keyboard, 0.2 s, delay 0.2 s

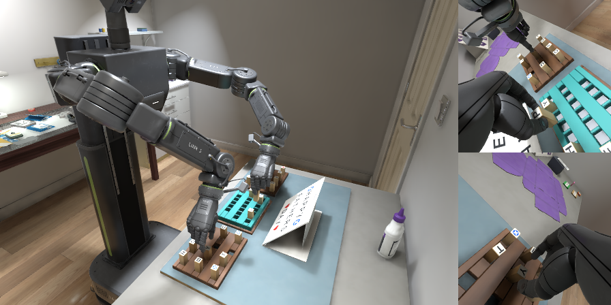R -51 513 502, 0 100 0, -37 0 -93, 21, tips 12 16 104, 13 62 106, 6 37 62, -8 34 55, -18 33 50. L 93 480 689, 0 100 0, 46 0 89, 4, tips 13 -28 104, 13 -51 104, 6 -38 53, -8 -36 47, -18 -35 43. Base. Camera 588, 0 45 89, 100 -1 0

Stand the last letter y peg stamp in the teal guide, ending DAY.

R> f10 x17 thumb 1 -1 0 index 1 0 0 L> f19 x4
